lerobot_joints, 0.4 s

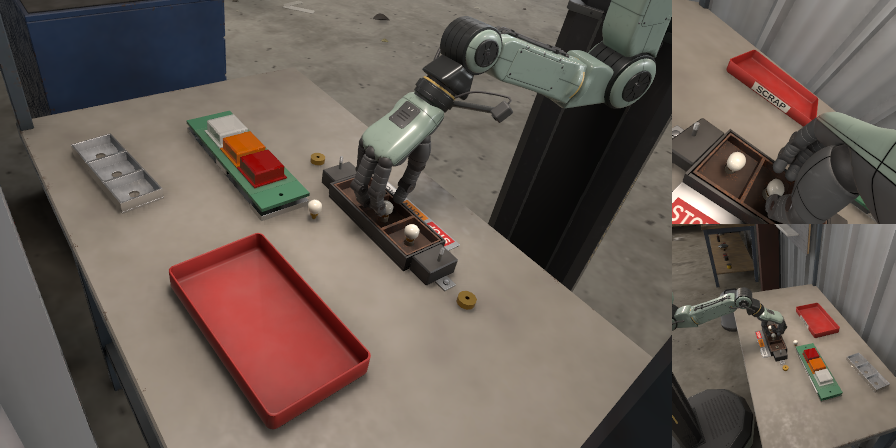R joints 26 -13 123 7 -73 -11, 452 -136 57, 0 0 -100, 97 -26 0, 28, tips 20 33 149, 31 80 150, 8 81 149, -13 48 79. Torso joints 761. Base. Camera 1071 214 597, -61 -44 -65, -65 75 10
{"j1.pos": 26.5, "j2.pos": -13.4, "j3.pos": 122.5, "j4.pos": 7.2, "j5.pos": -72.9, "j6.pos": -11.4, "grip.pos": 24, "thumb_x.pos": 19.9, "thumb_y.pos": 33.4, "thumb_z.pos": 148.6, "index_x.pos": 30.9, "index_y.pos": 80.0, "index_z.pos": 149.8, "middle_x.pos": 8.0, "middle_y.pos": 81.4, "middle_z.pos": 149.2, "ring_x.pos": -13.3, "ring_y.pos": 48.4, "ring_z.pos": 78.8, "t1.pos": 760.8, "forward.pos": 0.0, "left.pos": 0.0, "turn_left.pos": 0.0}

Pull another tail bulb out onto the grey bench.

{"j1.pos": 26.5, "j2.pos": -13.9, "j3.pos": 120.3, "j4.pos": 7.3, "j5.pos": -70.2, "j6.pos": -11.8, "grip.pos": 24, "thumb_x.pos": 19.9, "thumb_y.pos": 32.5, "thumb_z.pos": 148.8, "index_x.pos": 30.9, "index_y.pos": 78.0, "index_z.pos": 149.8, "middle_x.pos": 8.0, "middle_y.pos": 79.4, "middle_z.pos": 149.6, "ring_x.pos": -13.3, "ring_y.pos": 48.4, "ring_z.pos": 80.3, "t1.pos": 760.8, "forward.pos": 0.1, "left.pos": 0.0, "turn_left.pos": 0.0}
